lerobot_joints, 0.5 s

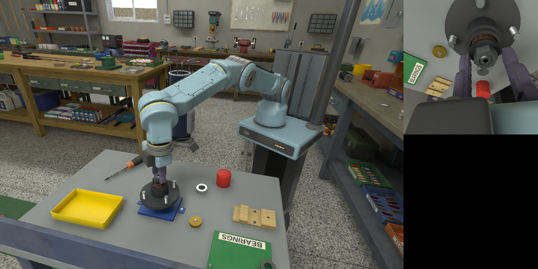R joints -8 67 -9 39 -18 89 -15, 769 66 125, 1 0 -100, -15 -99 0, 37. Torso joints 577. Camera 1024 470 505, -63 -63 -46, -72 70 3
{"j1.pos": -8.1, "j2.pos": 66.7, "j3.pos": -8.9, "j4.pos": 38.8, "j5.pos": -17.8, "j6.pos": 88.6, "j7.pos": -15.1, "grip.pos": 51, "t1.pos": 577.1}

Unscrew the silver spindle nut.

{"j1.pos": -8.5, "j2.pos": 68.7, "j3.pos": -13.3, "j4.pos": 34.8, "j5.pos": -15.0, "j6.pos": 92.1, "j7.pos": 5.5, "grip.pos": 0, "t1.pos": 577.1}
